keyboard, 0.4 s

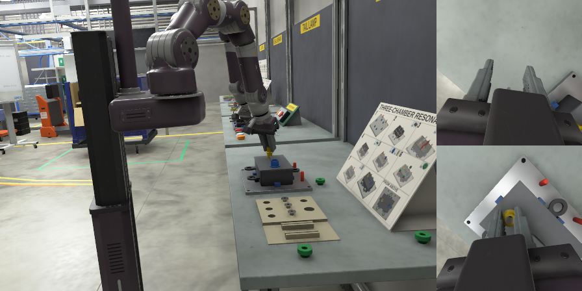R 174 298 1303, 23 92 31, 81 0 -58, 18. L 154 276 1525, 34 91 24, 59 0 -81, 50. Base. Camera 410, -1 21 98, 100 7 0

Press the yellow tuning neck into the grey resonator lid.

R> f24 x18
